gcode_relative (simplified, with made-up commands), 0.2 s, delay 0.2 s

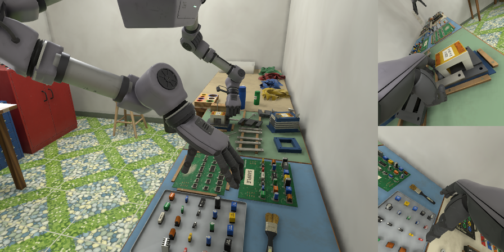R 219 -351 1000, 0 0 -100, 100 0 0, 96, tips 15 -12 123, 26 105 124, 5 106 125, -16 106 122, -40 102 103. L 168 441 810, -3 -11 -99, -18 98 -11, 5, tips 15 -32 109, 22 -60 109, 5 -45 63, -12 -43 56, -28 -40 51. Base. Camera 302 -812 1316, -25 88 -40, 96 27 -2

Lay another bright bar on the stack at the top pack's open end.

T2 G91 G1 X0.0 Y0.0 Z0.0 A0.0 B0.0 C0.0 S7.5
T2 M100 (thumb) 0.0 1.2 0.0
T2 M100 (index) 0.0 -2.4 0.0
T2 M100 (middle) 0.0 0.5 1.5
T2 M100 (ring) 0.0 0.5 1.0
T2 M100 (little) -0.1 0.5 1.0
